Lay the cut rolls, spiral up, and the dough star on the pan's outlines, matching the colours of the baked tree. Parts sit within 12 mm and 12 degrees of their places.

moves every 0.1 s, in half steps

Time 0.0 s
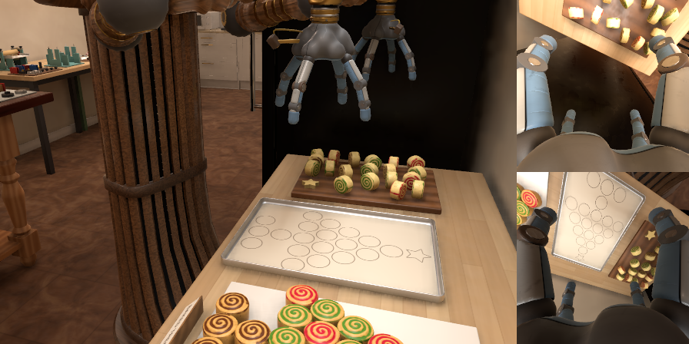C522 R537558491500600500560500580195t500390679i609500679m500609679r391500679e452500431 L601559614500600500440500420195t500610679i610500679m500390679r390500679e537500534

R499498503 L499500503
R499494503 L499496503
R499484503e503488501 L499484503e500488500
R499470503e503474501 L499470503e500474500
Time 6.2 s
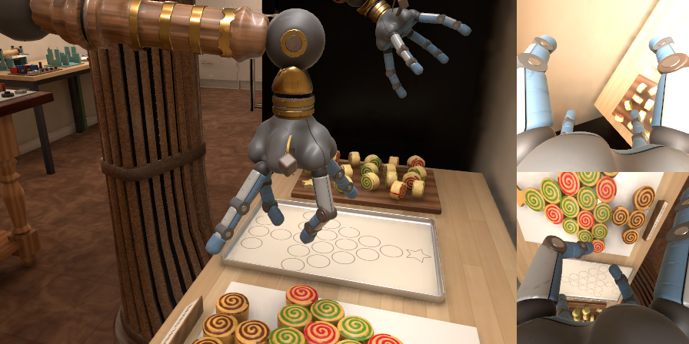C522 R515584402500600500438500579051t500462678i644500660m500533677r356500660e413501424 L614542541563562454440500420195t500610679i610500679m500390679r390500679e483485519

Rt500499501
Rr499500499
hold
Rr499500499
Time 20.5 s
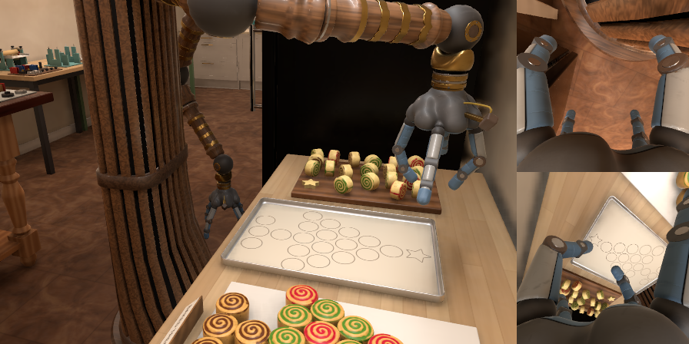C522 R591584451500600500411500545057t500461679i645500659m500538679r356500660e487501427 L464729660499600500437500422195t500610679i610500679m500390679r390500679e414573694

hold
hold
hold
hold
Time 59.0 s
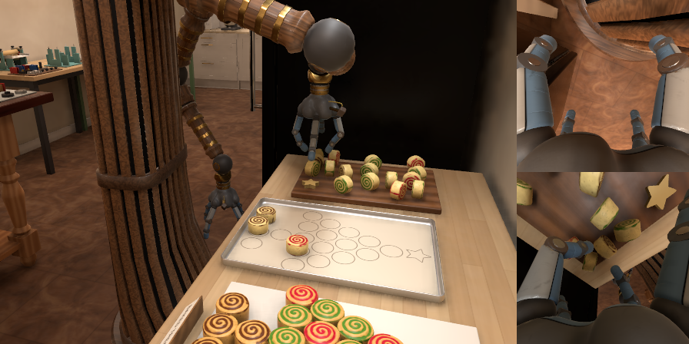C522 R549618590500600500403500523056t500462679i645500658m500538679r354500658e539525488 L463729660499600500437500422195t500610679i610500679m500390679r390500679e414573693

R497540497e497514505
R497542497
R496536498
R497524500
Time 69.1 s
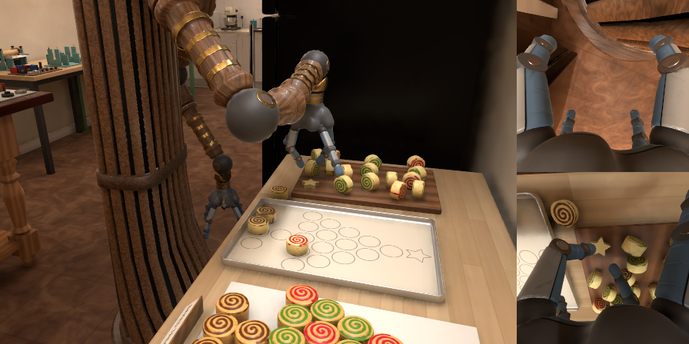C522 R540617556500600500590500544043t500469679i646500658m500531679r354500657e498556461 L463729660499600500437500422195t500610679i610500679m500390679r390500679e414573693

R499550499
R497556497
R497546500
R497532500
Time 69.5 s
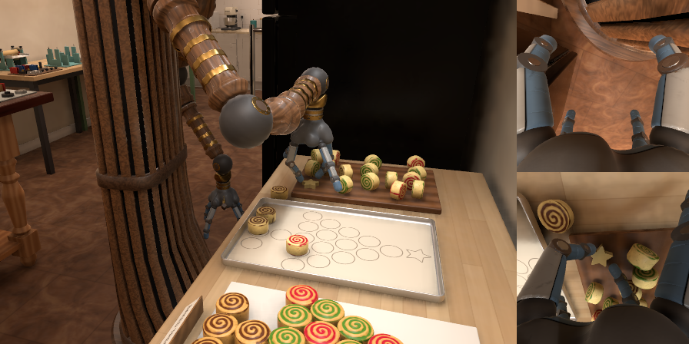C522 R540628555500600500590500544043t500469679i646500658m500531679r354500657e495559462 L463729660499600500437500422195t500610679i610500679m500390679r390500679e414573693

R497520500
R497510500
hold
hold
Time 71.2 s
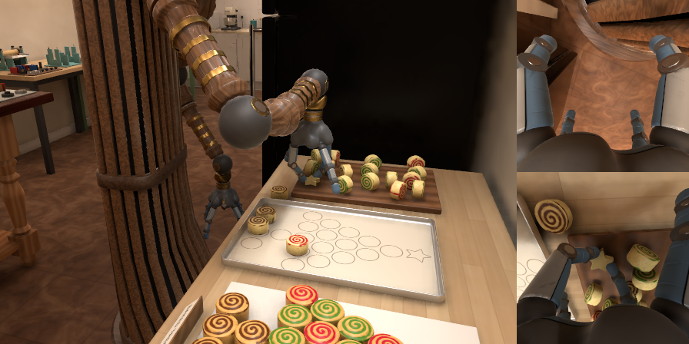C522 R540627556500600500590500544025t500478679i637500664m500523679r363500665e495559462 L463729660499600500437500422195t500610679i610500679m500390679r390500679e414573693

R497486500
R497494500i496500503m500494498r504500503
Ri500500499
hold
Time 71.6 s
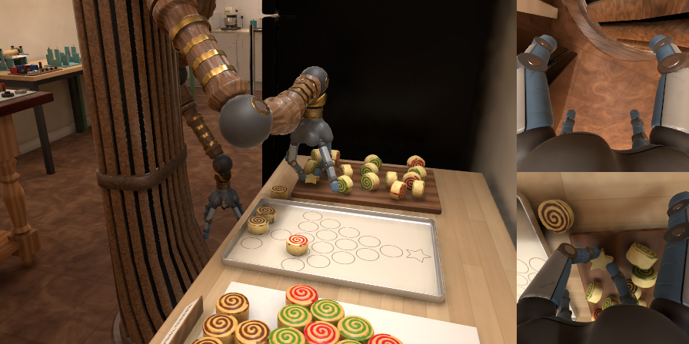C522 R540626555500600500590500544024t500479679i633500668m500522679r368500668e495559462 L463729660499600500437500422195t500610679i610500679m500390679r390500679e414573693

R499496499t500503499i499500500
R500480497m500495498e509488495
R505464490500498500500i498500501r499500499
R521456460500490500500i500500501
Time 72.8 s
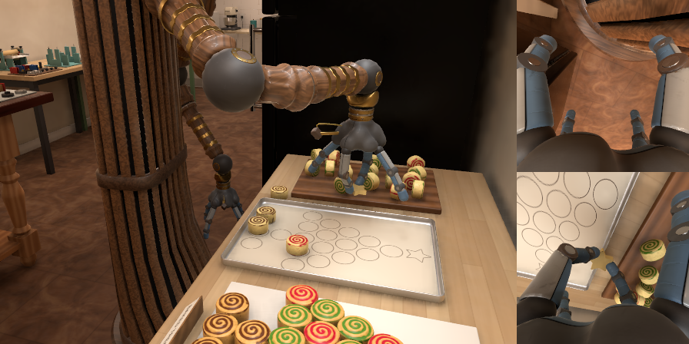C522 R568616505499600501562500579024t500479679i635500666m500522679r365500666e490532438 L463729660499600500437500422195t500610679i610500679m500390679r390500679e414573693

R555498394499474499500
R555498394499472499500
R557498395499472499500e504464486
R558502397499474499500e508466490
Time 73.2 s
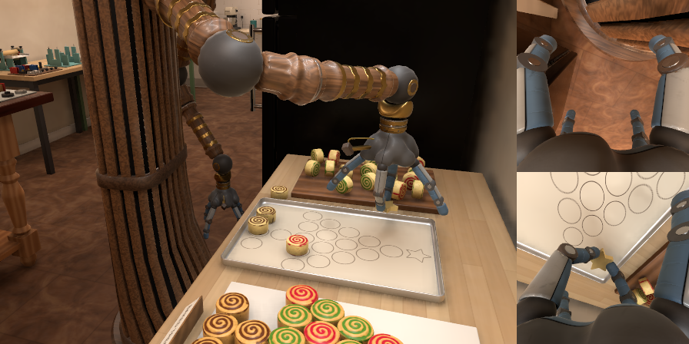C522 R579616484499600500546500589024t500479679i635500666m500522679r365500666e490526435 L463729660499600500437500422195t500610679i610500679m500390679r390500679e414573693

R557506398499474499500e513476496
R552522408499476499500e514490504
R543538422497480497500e518504511
R525552453497488497500e515518516
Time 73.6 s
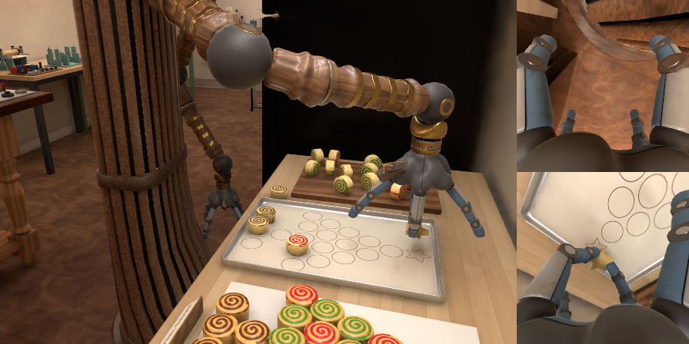C522 R590623465499600500530500595024t500479679i635500666m500522679r365500666e494523435 L463729660499600500437500422195t500610679i610500679m500390679r390500679e414573693

R509558484499494499500e508528517
R500550500e506526516
R496538504
R497522503
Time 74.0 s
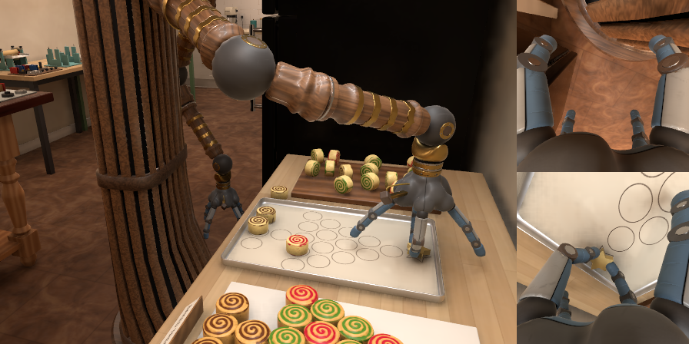C522 R591633464499600500529500596024t500479679i635500666m500522679r365500666e495528439 L463729660499600500437500422195t500610679i610500679m500390679r390500679e414573693

R497512503
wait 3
R499498501
hold
R500498503
hold
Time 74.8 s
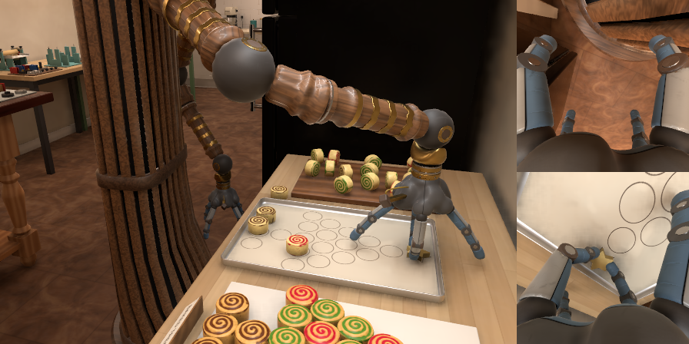C522 R591634464500600500529500596024t500479679i635500666m500522679r365500666e495530439 L463729660499600500437500422195t500610679i610500679m500390679r390500679e414573693

R498498504
hold
hold
Rt500502499i501500500m500497499
Rt500501500i501500500m500499500
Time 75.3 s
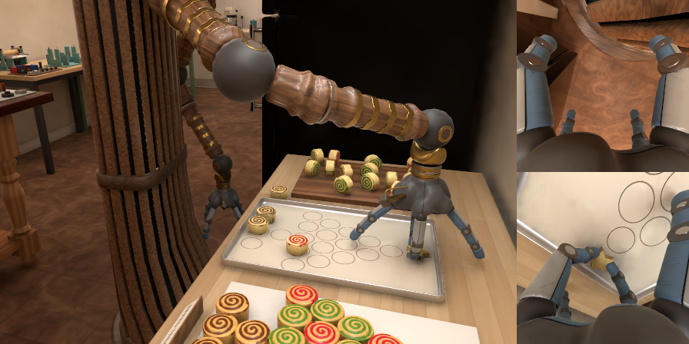C522 R591634464500600500529500596024t500479679i635500666m500522679r365500666e495530439 L463729660499600500437500422195t500610679i610500679m500390679r390500679e414573693

Rt500499500i499500500m500501500
Rm500501500
Rt500498500i499500500m500502500
Rt500497500m500503500
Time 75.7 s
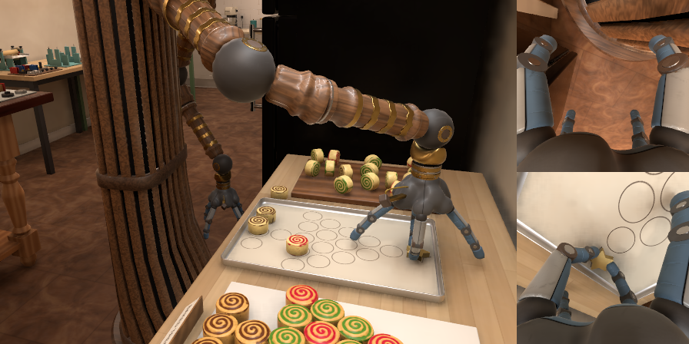C522 R591634464500600500529500596027t500477679i634500667m500524680r365500666e495530439 L463729660499600500437500422195t500610679i610500679m500390679r390500679e414573693

Rt500494500i503500498m500505500r498500499
Rt500492499i507500495m500507499r494500495
Ri509500494r492500494
Rt500497500i508500494r492500494
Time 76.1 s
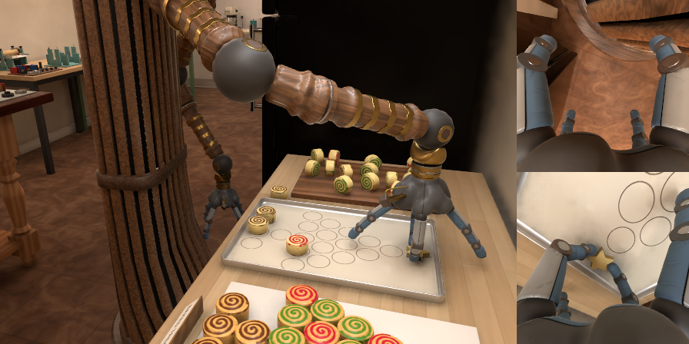C522 R591634464500600500529500596041t500469679i640500662m500530679r360500663e495530439 L463729660499600500437500422195t500610679i610500679m500390679r390500679e414573693

Ri505500496
R499496501i503500498r497500498
R499492501
R499478501i501500499
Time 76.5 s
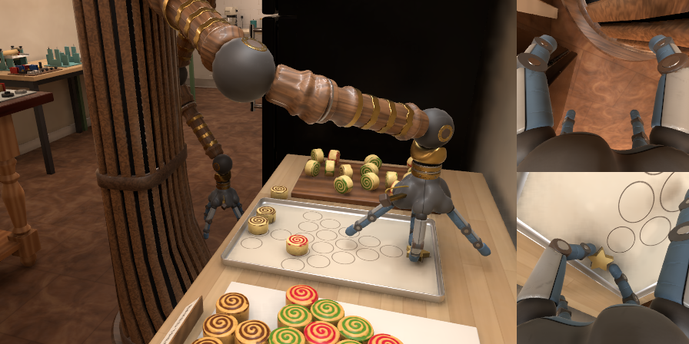C522 R591634464500600500529500596043t500469679i646500658m500532679r355500659e495529439 L463729660499600500437500422195t500610679i610500679m500390679r390500679e414573693

R498460504r498500498
R496434520501494499500e495468483
R493418544503486497500i502500498e497460481
R490428573502476496500i503500497e503468489
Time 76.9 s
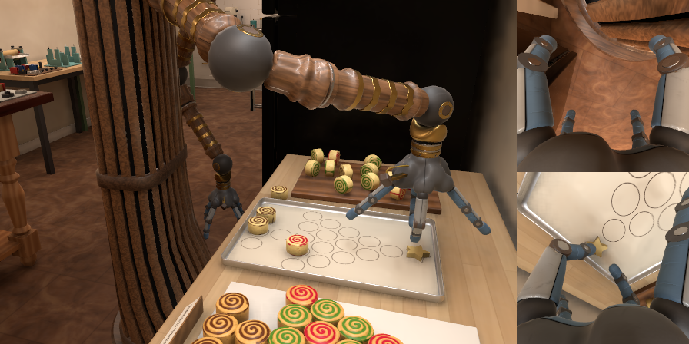C522 R590620468501600501524499597043t500469679i644500660m500532679r356500659e494523436 L463729660499600500437500422195t500610679i610500679m500390679r390500679e414573693

R487450600504468496500e510484499
R485474615506464495500e516500509
R488490618506462495500e523506517
R486498620507462496500e528510523
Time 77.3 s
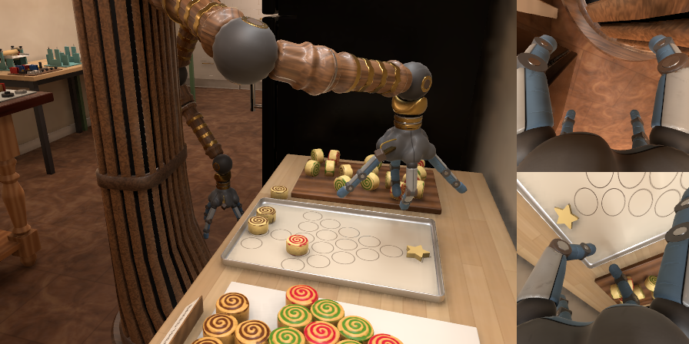C522 R588614492505600505497496600043t500469679i644500660m500532679r356500659e497521437 L463729660499600500437500422195t500610679i610500679m500390679r390500679e414573693

R485500618509462498500e531512526
R485500618509462498500e535514530
R487498617507462496500e538512533
R487498608507466496500e538510533
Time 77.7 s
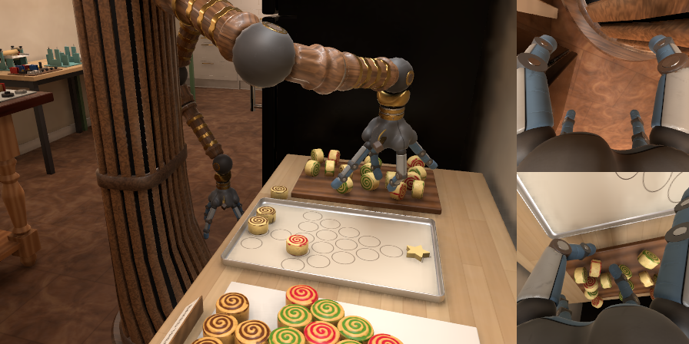C522 R585614519505599511468491594043t500469679i644500660m500532679r356500659e505524443 L463729660499600500437500422195t500610679i610500679m500390679r390500679e414573693

R487498600509470498500e535510533
R488498583507474499500
R491498565504478499500
R493498549504484499500
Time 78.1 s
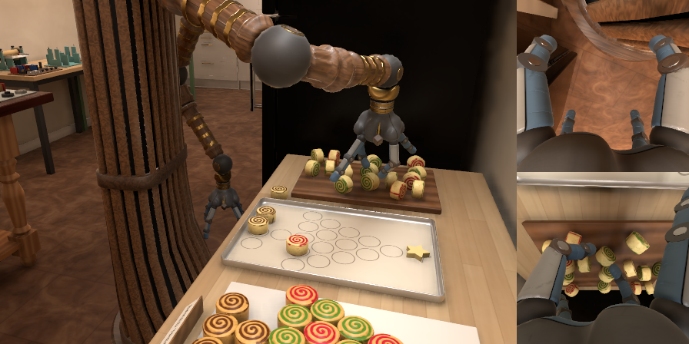C522 R583614538503599516449488585043t500469679i644500660m500532679r356500659e512525450 L463729660499600500437500422195t500610679i610500679m500390679r390500679e414573693

R495498534504490499500
R496500520503494500500
R497500511503496500500
R497498505
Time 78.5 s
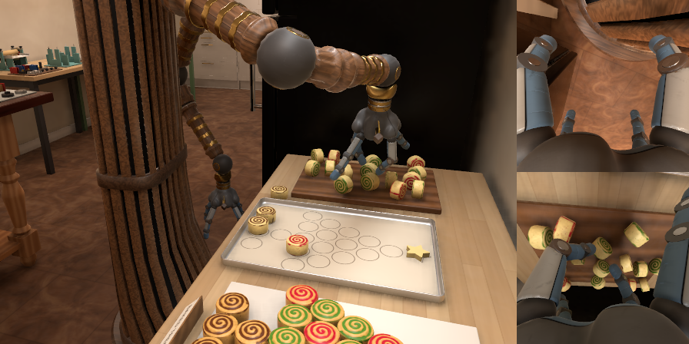C522 R583614543502598519444486582043t500469679i644500660m500532679r356500659e514527453 L463729660499600500437500422195t500610679i610500679m500390679r390500679e414573693

hold
hold
hold
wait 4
R497514500t500494500m500506501
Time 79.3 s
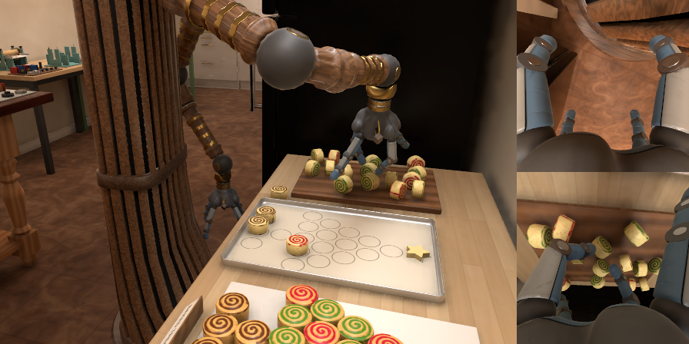C522 R583614544502598519444486581043t500469679i644500660m500532679r356500659e514527453 L463729660499600500437500422195t500610679i610500679m500390679r390500679e414573693

R497532503497498500500t500493500m500507501
R497544508m500506500
R499548511t500497500e505520517
R498540507e504516513
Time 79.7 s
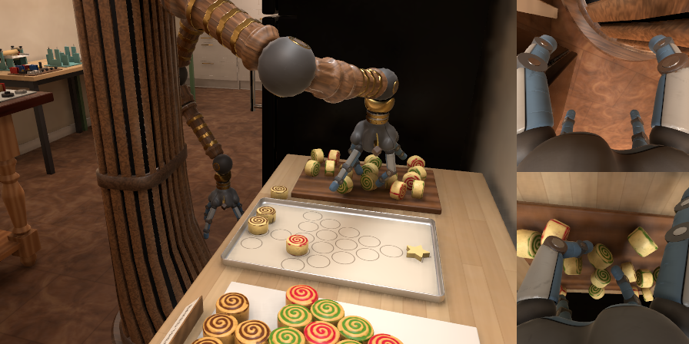C522 R583624545502598518443486581057t500462679i644500660m500538679r356500659e515531456 L463729660499600500437500422195t500610679i610500679m500390679r390500679e414573693

R498528504m500501500e500512508
R498516504
R497508503
hold
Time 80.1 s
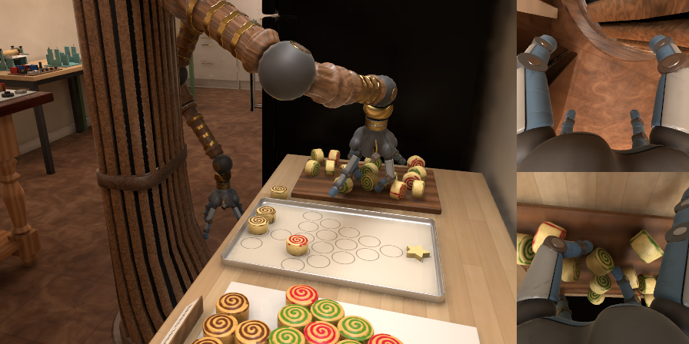C522 R583628546502598518443486581058t500461679i644500660m500539679r356500659e515533457 L463729660499600500437500422195t500610679i610500679m500390679r390500679e414573693

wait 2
Rt500506500i502500498m500495500r498500498
hold
Rt500506500m500495500
Ri503500497m500495500
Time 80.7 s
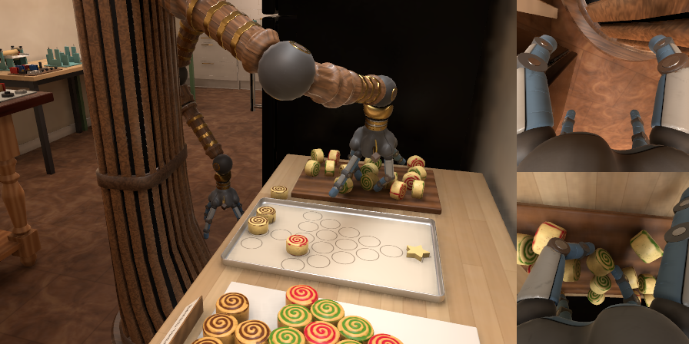C522 R583628546502598518443486581049t500466680i643500661m500535679r357500660e515533457 L463729660499600500437500422195t500610679i610500679m500390679r390500679e414573693

Rt500503498i502500498m500495498r498500498
Rt500503498i499500500r501500501
R499494499t500505498i498500501m500493497r503500502
R499488499i498500501m500494498r503500503
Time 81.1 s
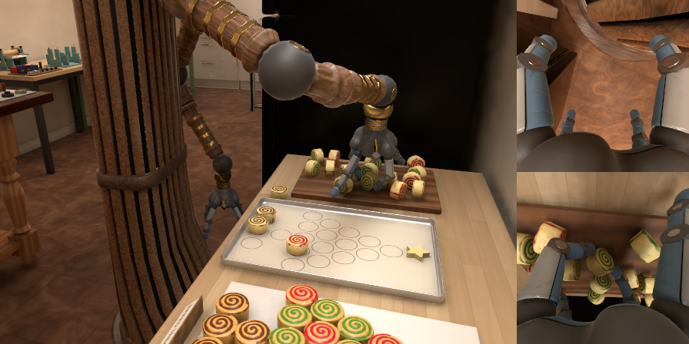C522 R583627546502598518443486581047t500467679i636500666m500534679r360500663e515532457 L463729660499600500437500422195t500610679i610500679m500390679r390500679e414573693

R499480499i501500499r503500502
R499476499i503500498r505500504
R499478499
Ri503500497r505500503
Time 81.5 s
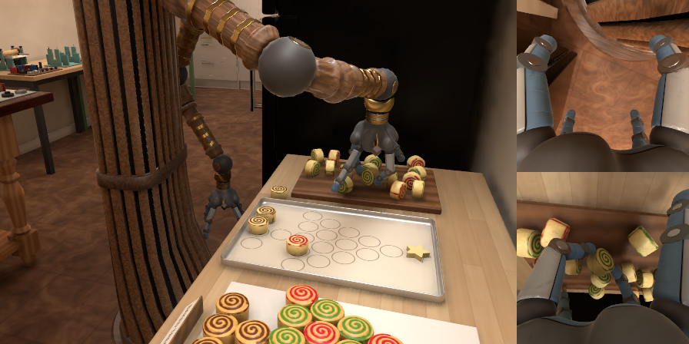C522 R583623545502598518443487581046t500468679i637500665m500534679r364500666e515531456 L463729660499600500437500422195t500610679i610500679m500390679r390500679e414573693

hold
hold
R497478500500502500500r502500501
R494458500500510500500m500496498r501500501
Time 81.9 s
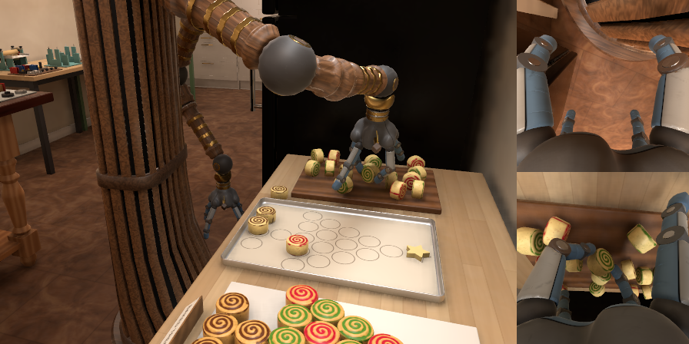C522 R582619545503598518446487583046t500468679i632500669m500533679r368500668e515529455 L463729660499600500437500422195t500610679i610500679m500390679r390500679e414573693

R493454498499536501500i506500495
R490462498496562501500t500503499i507500495r499500500e493500493
R489474497494574503500m500496499r499500499e494510500
R489484497494578503500r498500499e495518507
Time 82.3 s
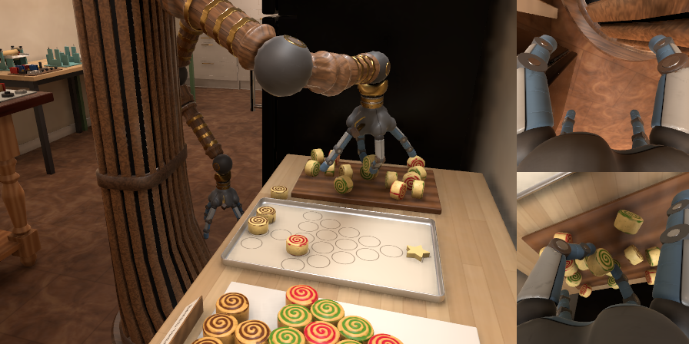C522 R581613544508599512489489599046t500468679i637500665m500533679r367500668e513530454 L463729660499600500437500422195t500610679i610500679m500390679r390500679e414573693

R490490498494580505500i504500497e498524513
R490492498495580507500e498530518
R490496498497580505500e496534520
R490498498497580505500r499500499e496534522
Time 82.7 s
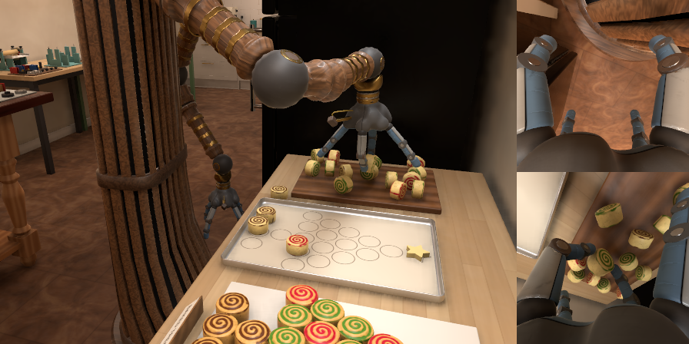C522 R579612544509600504550493587046t500468679i639500663m500534679r365500667e512537457 L463729660499600500437500422195t500610679i610500679m500390679r390500679e414573693

R489500497497580505500e494536524
R489500494498578507500e493536522
R489504491501578507500e488540519
R491506487500580506500e482542519
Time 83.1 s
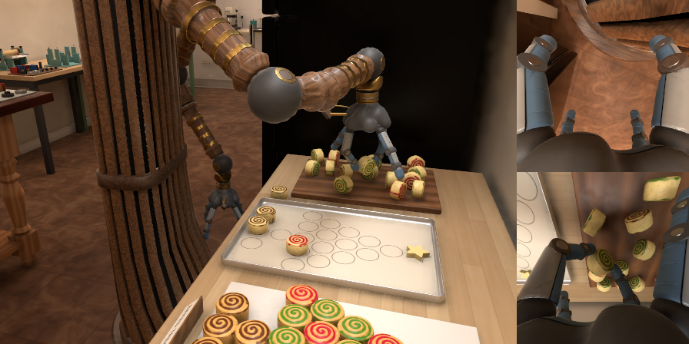C522 R577612542504600499591497542046t500468679i640500663m500534679r364500666e509545461 L463729660499600500437500422195t500610679i610500679m500390679r390500679e414573693

R490510482501580504500e475544517
R489518472503574506500e465544509
R489538446503552503500e452536492
R491554424501526501500e443526476
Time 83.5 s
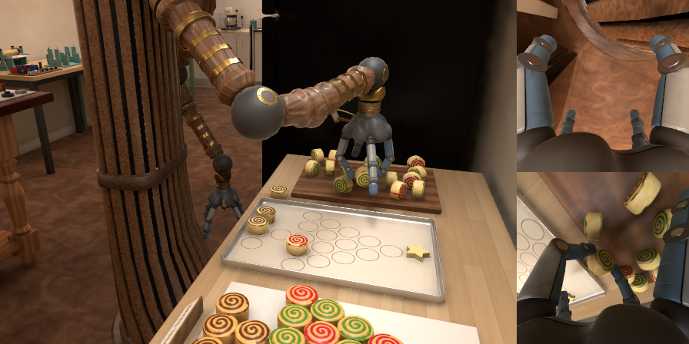C522 R575619532500600500600500495046t500468679i640500663m500534679r364500666e501555462 L463729660499600500437500422195t500610679i610500679m500390679r390500679e414573693

R490550423500510500500e449514473
R492540432e460506474
R493530442e469502477
R494522449e474500480
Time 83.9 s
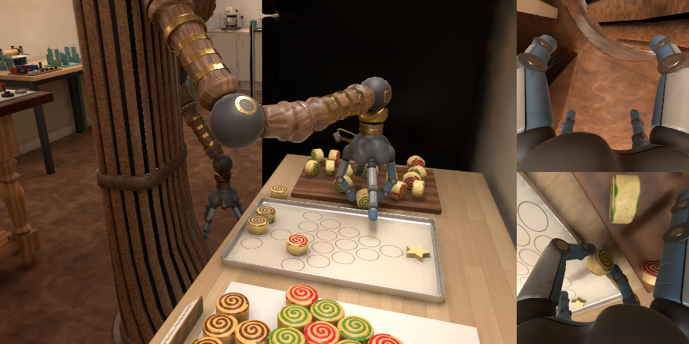C522 R574628518500600500600500493046t500468679i640500663m500534679r364500666e491557457 L463729660499600500437500422195t500610679i610500679m500390679r390500679e414574693

R496506447e476494479
R492492443e474488475
R482476435500504500500e466486466
R470468430500508500500e454488461
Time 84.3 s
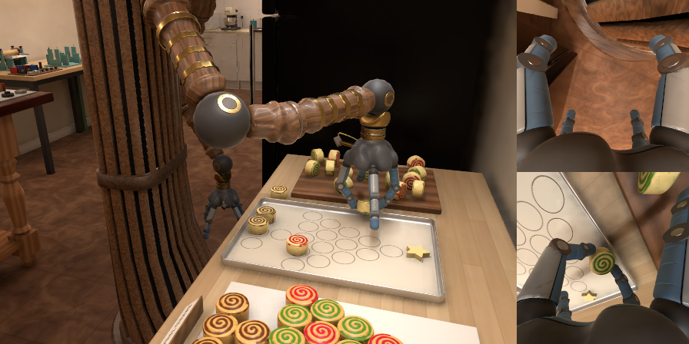C522 R571626504500600500600500491045t500468679i640500663m500533679r364500666e484555450 L463729660499600500437500422195t500610679i610500679m500390679r390500679e414573693

R445476426500516500500e428498462
R422488422500524500500e403506466
R411496422499528501500e392510473
R411500424499528501500e392508479
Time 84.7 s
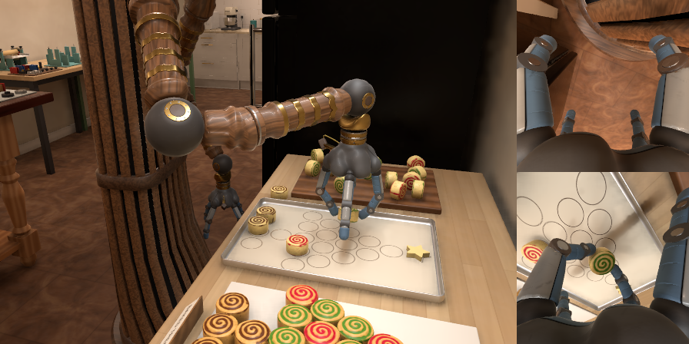C522 R554623487501600500596499473045t500468679i640500663m500533679r364500666e463556443 L463729660499600500437500422195t500610679i610500679m500390679r390500679e414573693

R417504429500526503500
R428508438500522503500
R454522461499514501500
R477534480499508501500
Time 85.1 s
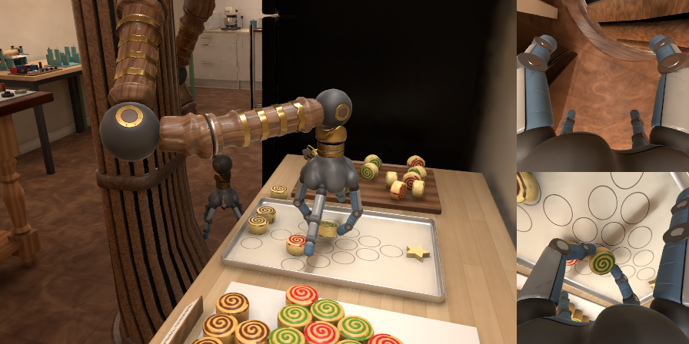C522 R541627475501600500591499459045t500468679i640500663m500533679r364500666e443558441 L463729660499600500437500422195t500610679i610500679m500390679r390500679e414573693

R488532489
R494524487
R493516490
R493508493
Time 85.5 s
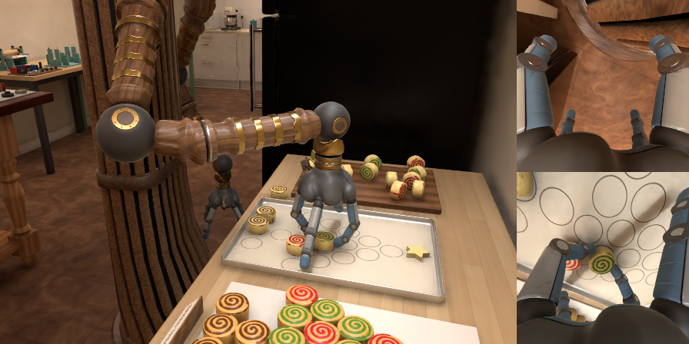C522 R540633472500600500591500459045t500468679i640500663m500533679r364500666e441559442 L463729660499600500437500422195t500610679i610500679m500390679r390500679e414573693

hold
R499500501
hold
hold
hold
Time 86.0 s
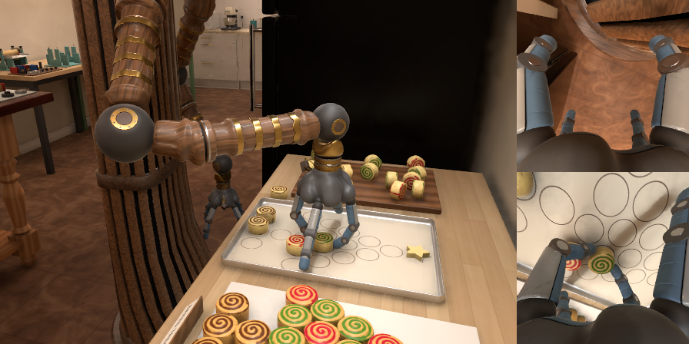C522 R540633472500600500591500459045t500468679i640500663m500533679r364500666e440559442 L463729660499600500437500422195t500610679i610500679m500390679r390500679e414573693

hold
hold
R500498503
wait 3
R498498504
R498498510
hold
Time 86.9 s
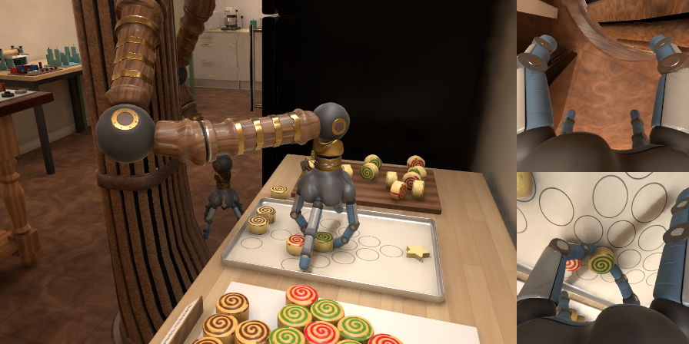C522 R540633473500600500591500459045t500468679i640500663m500533679r364500666e441559442 L463729660499600500437500422195t500610679i610500679m500390679r390500679e414573693

R497498505
R498498504
hold
hold
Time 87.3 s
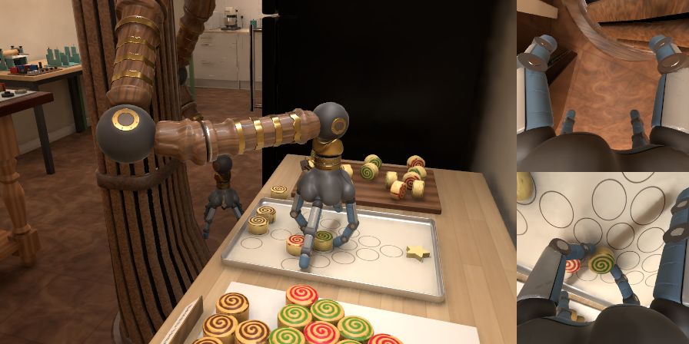C522 R540633474500600500591500459045t500468679i640500663m500533679r364500666e441559443 L463729660499600500437500422195t500610679i610500679m500390679r390500679e414573693

hold
Rt500501500m500498499
R499496501t500501500m500499500
Rt500499500m500501500
R499492501t500498500m500502500
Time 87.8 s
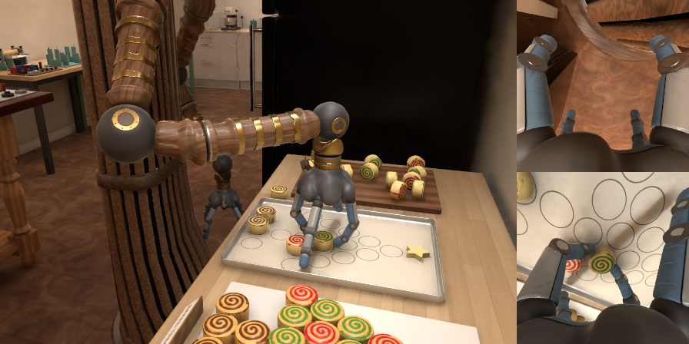C522 R540632474500600500591500459047t500467679i640500663m500534679r364500666e441559443 L463729660499600500437500422195t500610679i610500679m500390679r390500679e414573693

R499476501t500497500m500503500
R501454504500498500500t500497500m500503500e509482484
R513430521500486503500t500497500i501500499r498500499
R526414541501474504500i504500497r494500496
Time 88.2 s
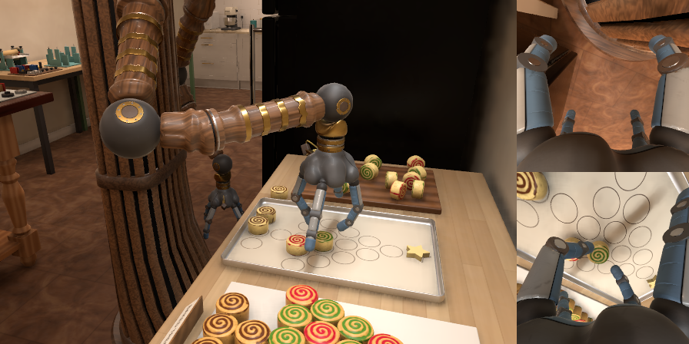C522 R542620477499600500594501465054t500464679i639500663m500537679r362500665e444555439 L463729660499600500437500422195t500610679i610500679m500390679r390500679e414574693

R543430566501458507500i505500496r493500494
R558456582499446511500r494500495
R563478591498442513500i504500496r495500496e638478519
R563490591498442513500
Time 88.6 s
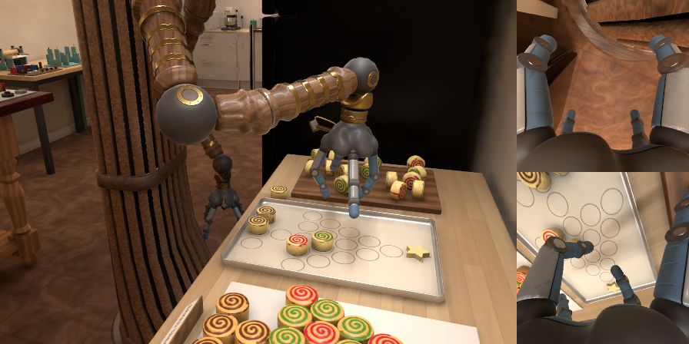C522 R554612494491600497599509505055t500463679i643500660m500537679r357500660e470549439 L463729660499600500437500422195t500610679i610500679m500390679r390500679e414574693

R562498593498440510500i503500497r496500496
R560498591497440508500i505500496
R560498594494442508500
R561498595493440507500i504500496r496500496e623460565
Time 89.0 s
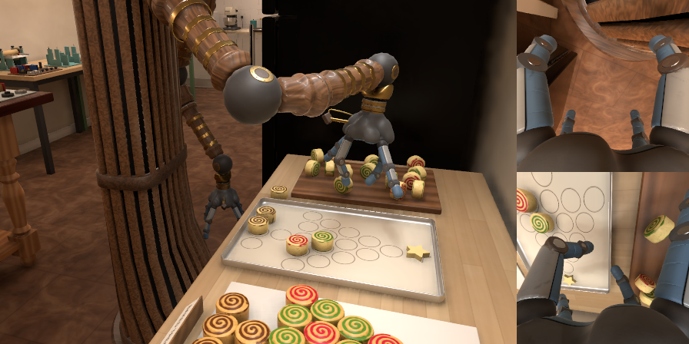C522 R568612514486598488585518549055t500463679i646500658m500537679r358500661e499543450 L463729660499600500437500422195t500610679i610500679m500390679r390500679e414573693

R561498595494438505500i501500499r497500497e616456573
R564498596491438505500e610458584
R566500597490438504500e602460596
R563498597491438502500r497500497e591458598
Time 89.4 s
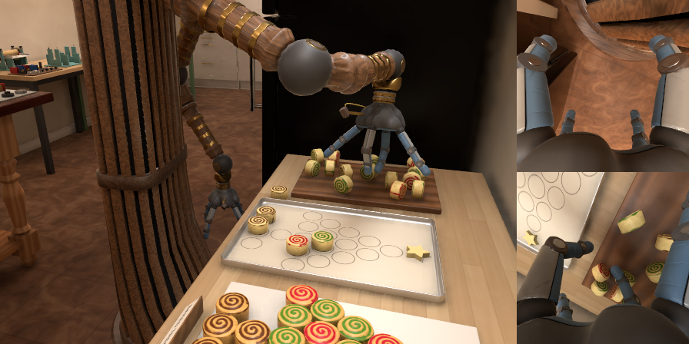C522 R584612536490596475551527582055t500463679i646500657m500537679r359500662e524533469 L463729660499600500437500422195t500610679i610500679m500390679r390500679e414573693

R559498592490438501500
R551498578492446500500r497500497
R540498563493458498500r497500497
R529500544496470498500r497500497
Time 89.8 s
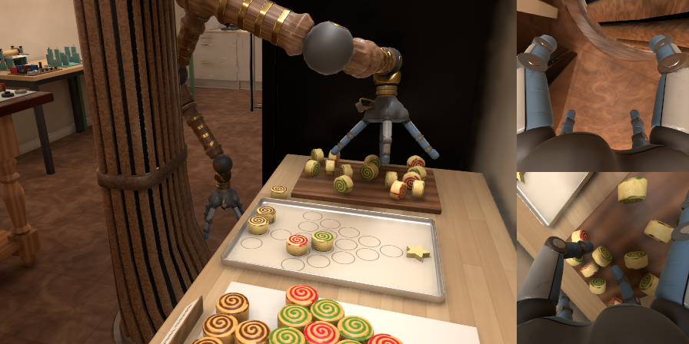C522 R595612553499594466517533593055t500463679i646500657m500537679r360500663e538526489 L463729660499600500437500422195t500610679i610500679m500390679r390500679e414573693

R521500529497478497500r494500495
R513498518499484496500
R507498510500492497500
R501498504500496500500
